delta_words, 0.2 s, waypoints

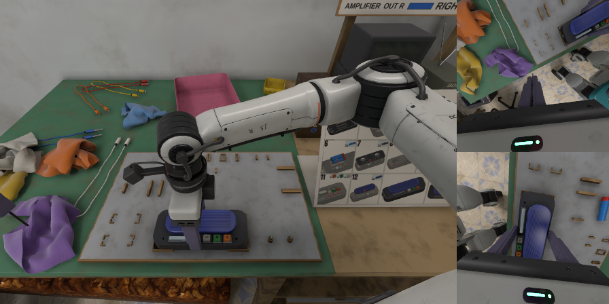R -69 469 238, 0 100 0, 0 0 100, 83. L -353 299 182, 0 100 0, 94 0 -34, 2. Base. Head -19 45. Camera 524, 0 71 71, 100 0 0

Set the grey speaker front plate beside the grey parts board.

R up 6 tipaway 0 close 10 L right 0 tipaway 0 close 2 B500500500
